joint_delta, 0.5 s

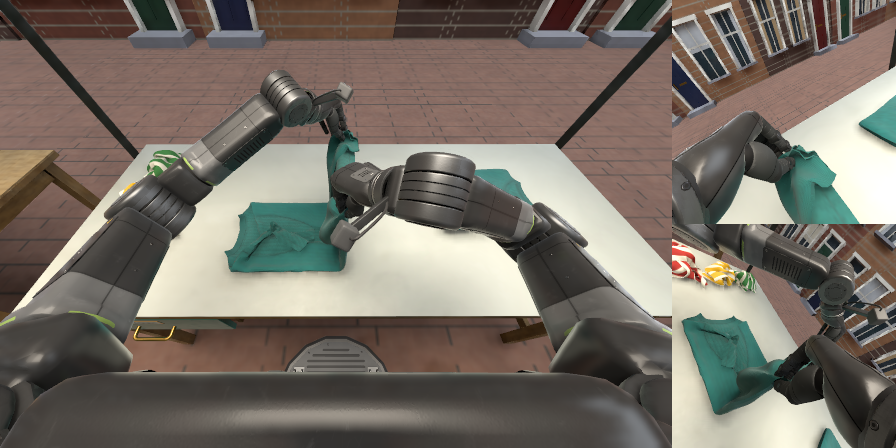R joints 61 27 -55 140 40 -99 50, 352 -18 1088, 21 7 -97, 79 57 21, 1, tips 14 36 125, 21 51 126, 3 53 124, -12 47 121, -28 49 109. L joints 70 19 -58 85 43 -61 51, 616 -16 1087, 17 -38 -91, -95 18 -25, 0, tips 16 -34 124, 21 -50 125, 2 -48 126, -12 -47 122, -28 -49 109. Torso joints 351. Base. Head 0 54. Camera 70 1 1433, 58 0 -81, 0 -100 0

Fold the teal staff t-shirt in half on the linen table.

R474584551520546545461499t505533485i499481491m501494497r500500500l500500500 L513438490446472503512500t503468485i498519491m503509495r500500500l500500500 B494536500 E499500
